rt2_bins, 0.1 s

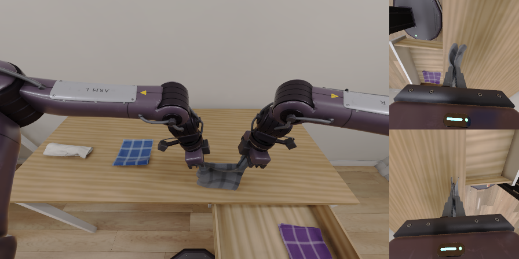R 414 -171 1024, 0 16 -99, -100 0 0, 6. L 416 -26 1024, 0 -26 -97, 100 1 0, 6. Base. Head 0 45. Camera 138 0 1482, 70 0 -71, 0 -100 0

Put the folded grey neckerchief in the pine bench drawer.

0 128 128 128 128 128 128 243 128 128 128 128 128 128 243 122 108 128 128 128
